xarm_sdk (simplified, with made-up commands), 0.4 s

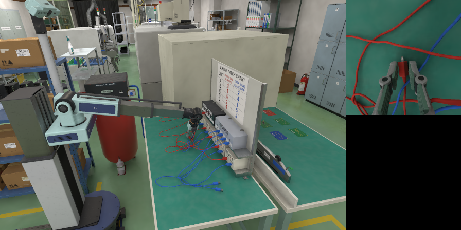R 837 37 26, -16 31 -94, 99 2 -16, 20. Base. Camera 505 -1264 861, 14 89 -44, 98 -18 -4
arm.set_servo_cartesian([837.4, 36.6, 26.0, -170.3, -17.9, 88.3])
arm.set_gripper_position(173)
base.move(0.0, 0.0, 0.0)

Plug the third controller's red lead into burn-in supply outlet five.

arm.set_servo_cartesian([835.5, 33.2, 25.0, -177.3, -21.6, 89.0])
base.move(0.2, 0.0, 0.0)
